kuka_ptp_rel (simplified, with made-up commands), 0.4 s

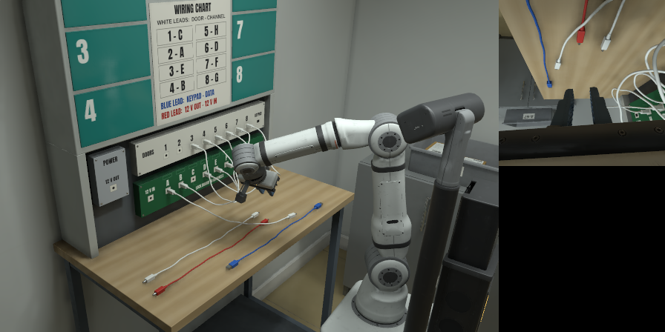R joints -30 3 107 -39 89 119, 445 57 122, 10 -67 -74, 99 14 1, 22. Torso joints 289. Base. Camera -236 1134 774, 52 -75 -41, -81 -58 2

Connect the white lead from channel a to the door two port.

PTP_REL {A1 7.06, A2 1.06, A3 6.53, A4 3.33, A5 -1.46, A6 11.00}
